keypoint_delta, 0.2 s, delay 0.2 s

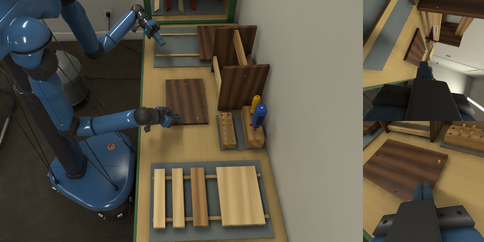R -21 1234 931, 61 65 46, 61 0 -79, 6. L -99 1133 1343, 60 34 -72, 21 -94 -27, 0. Base. Camera 1278, 0 80 59, 100 0 0

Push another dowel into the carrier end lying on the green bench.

R502512501500503493493503503 L502501500501500500501500500 B500500500
